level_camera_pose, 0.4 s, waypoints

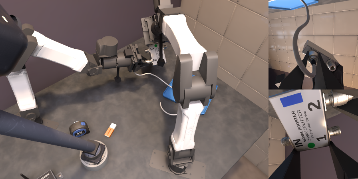R 87 584 712, -14 73 67, -97 2 -23, 59. L 51 632 644, 93 16 32, -27 -26 93, 19. Camera 783, 0 78 62, 100 0 0
R522646428486573567403502477059 L513658411593516532473474593019

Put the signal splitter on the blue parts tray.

R522646428486573567403502477049 L512658411590507544483415550009
